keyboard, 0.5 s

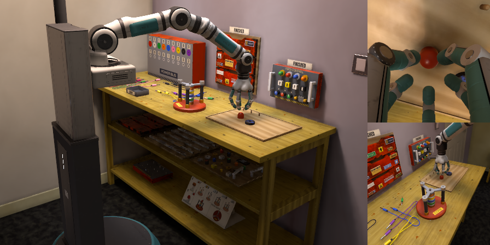R 309 631 1966, 0 100 0, 14 0 -99, 45, tips 0 -31 146, 29 -9 146, 18 24 146, -18 24 146, -29 -9 146. Base. Camera 704, 0 35 94, 100 -1 0

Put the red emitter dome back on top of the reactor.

> f36 w1
